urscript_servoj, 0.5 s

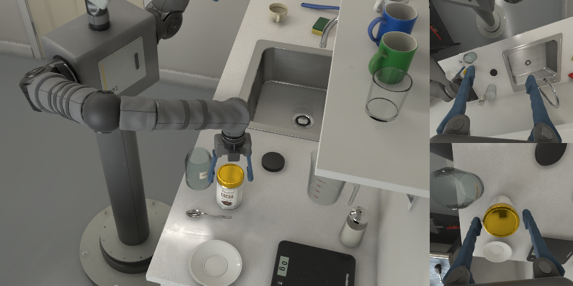R joints 116 10 -119 82 -85 86 -100, 557 -12 119, 0 0 -100, 71 71 0, 102. L joints -7 147 51 85 -94 154 156, 323 241 538, 0 0 -100, 0 100 0, 124. Camera 1121 -766 1276, -43 52 -73, 76 65 2
servoj([2.0277, 0.1733, -2.0758, 1.4272, -1.4783, 1.5053, -1.7420]) # right
rq_move(45) # right
servoj([-0.1173, 2.5601, 0.8947, 1.4807, -1.6389, 2.6909, 2.7256]) # left
rq_move(0) # left

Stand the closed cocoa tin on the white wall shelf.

servoj([2.0513, 0.1758, -2.0677, 1.4150, -1.4644, 1.5372, -1.7663]) # right
rq_move(29) # right
